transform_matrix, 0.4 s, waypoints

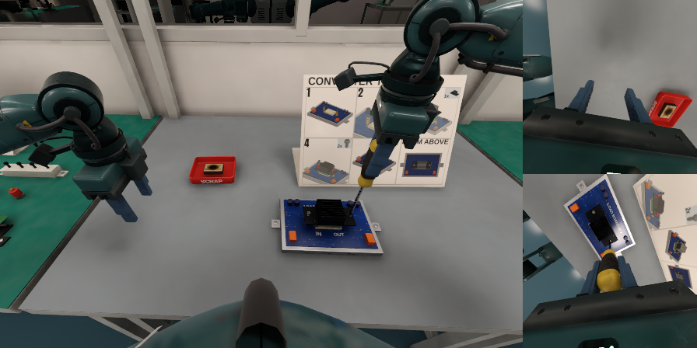R 405 -201 1004, 0 -1 -100, 95 -30 0, 29. L 381 245 921, 0 0 -100, 100 -4 0, 56. Base. Head 0 43. Camera 111 0 1250, 73 0 -68, 0 -100 0
right matrix: 0.300 0.954 0.000 0.405 0.954 -0.300 -0.008 -0.201 -0.008 0.002 -1.000 1.004; gripper: 0.029
left matrix: 0.042 0.999 0.003 0.381 0.999 -0.042 -0.003 0.245 -0.003 0.003 -1.000 0.921; gripper: 0.056
base: 0.000 0.000 0.000
head: 0.000 0.750

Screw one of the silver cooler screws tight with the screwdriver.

right matrix: 0.945 0.326 -0.006 0.405 0.326 -0.945 -0.003 -0.201 -0.007 0.001 -1.000 0.999; gripper: 0.000
left matrix: 0.042 0.999 0.001 0.381 0.999 -0.042 -0.003 0.245 -0.003 0.002 -1.000 0.921
